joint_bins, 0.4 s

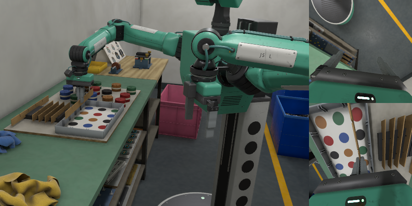R joints 101 46 -107 103 -85 79 -8, 587 -234 107, 1 0 -100, 89 -46 0, 2. L joints 31 108 -16 126 113 -94 30, 356 466 268, 0 0 -100, 0 100 0, 110. Torso joints 572. Base. Camera 726 1153 594, -32 -89 -34, -95 32 5

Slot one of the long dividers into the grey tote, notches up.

126 129 128 169 118 126 169 1 127 128 128 128 128 128 128 255 128 128 128 128
